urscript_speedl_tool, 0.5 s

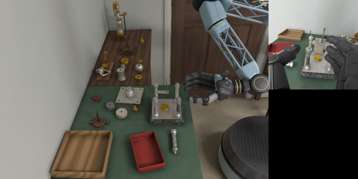R 194 634 760, -99 9 6, 6 -5 100, 72, tips 0 -48 175, 30 46 178, 0 47 178, -30 47 178. Camera 808, -5 62 78, 100 8 0

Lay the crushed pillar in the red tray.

speedl(in_tool([-0.066, -0.022, -0.018, -0.04, 0.11, 0.05]), a=5)
rq_move(134)
set_thumb([0.000, 0.000, 0.000])
set_index([0.000, 0.000, 0.000])
set_middle([0.000, 0.000, 0.000])
set_ring([0.000, 0.000, 0.000])
